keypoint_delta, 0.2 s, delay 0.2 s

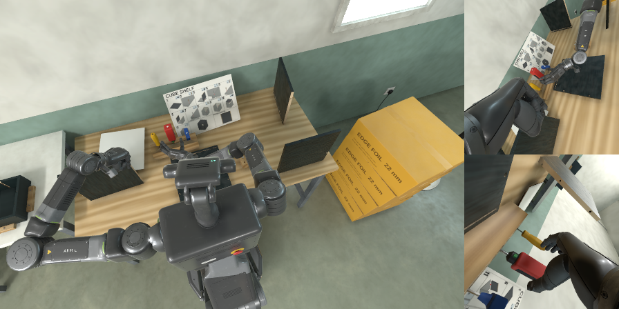R -347 1113 743, -34 0 94, -94 0 -34, 81, tips 15 -2 125, 21 95 125, 4 95 125, -13 96 121, -28 96 107. L -459 911 486, 0 100 0, -44 0 -90, 0, tips 21 -44 80, 17 -48 125, 6 -44 74, -10 -40 67, -22 -39 59. Base. Camera 2033, -1 86 51, 100 2 0

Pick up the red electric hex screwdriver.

R492500515508499502499499502t500500500i500500500m500500499r500500500l500500500 L500500500t500500500i500500500m500500500r500500500l500500500 B500500500
